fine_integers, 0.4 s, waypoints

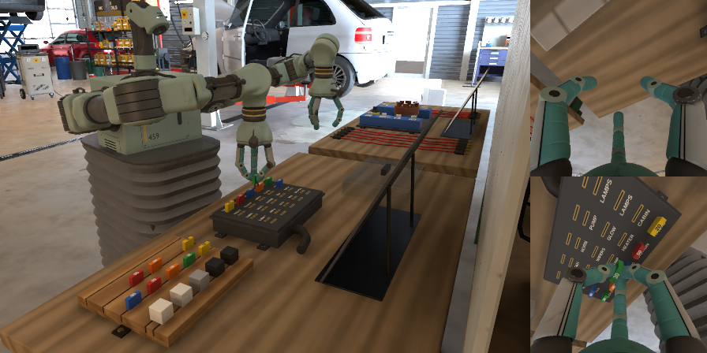R 443 40 979, 0 0 -100, -97 -24 0, 2, tips 0 -12 145, 5 6 143, -5 6 143. L 360 441 1041, 0 0 -100, 24 -97 0, 71, tips 0 43 146, 37 -22 146, -37 -22 146. Base. Camera 1135 -645 1334, -65 68 -34, 72 69 -1
44270,4012,97891,24720,-19319,29,247,0,-1220,14455,504,602,14322,-459,613,14341,35976,44130,104087,31171,3853,-15,7079,0,4343,14648,3748,-2185,14630,-3746,-2185,14631,0,0,0

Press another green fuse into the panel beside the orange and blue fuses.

43248,10755,95517,24780,-19375,33,4525,0,2320,11619,-3020,-1746,10083,3061,-1783,9984,35991,44082,104092,31235,3672,-5,7117,0,4343,14653,3781,-2202,14635,-3779,-2203,14635,-8,30,-1
